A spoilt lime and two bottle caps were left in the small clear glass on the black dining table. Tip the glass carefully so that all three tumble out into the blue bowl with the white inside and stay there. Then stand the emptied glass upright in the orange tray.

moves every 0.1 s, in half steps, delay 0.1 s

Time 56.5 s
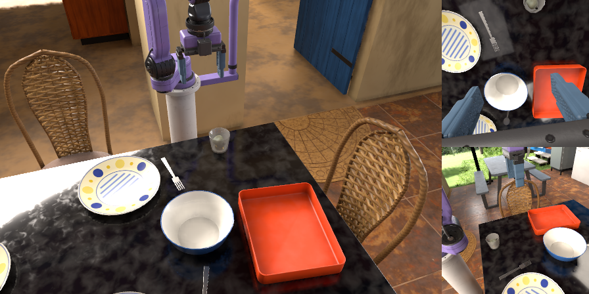C541 R488629467500600500595500531094e452578523

hold
R505508506501498502500
R511522515505496504500
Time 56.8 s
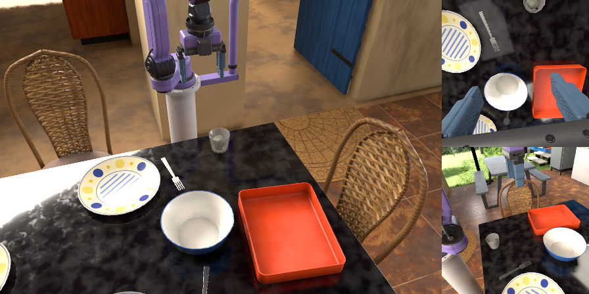C541 R488629467500600500595500531094e452578523

R522542526508492507500
R531560539513488511500
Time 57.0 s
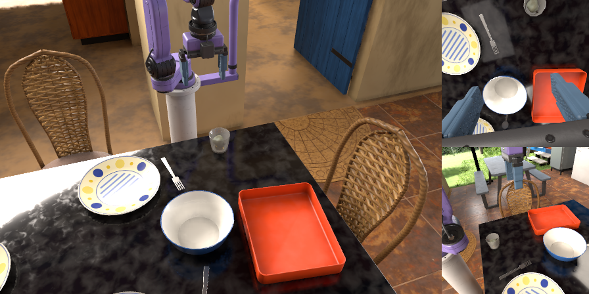C541 R490633469498600502594501533094e452578523

R534572547515486514500
R535578548518484514500
